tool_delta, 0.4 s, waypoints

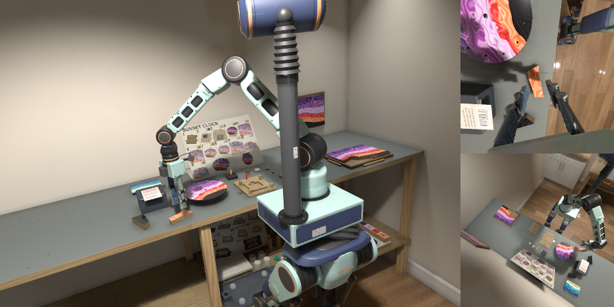R -269 563 1100, 1 100 0, 67 -1 -74, 46. Base. Camera 648, -3 33 94, 99 11 0

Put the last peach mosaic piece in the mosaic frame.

R497495545500500500500 B500500500
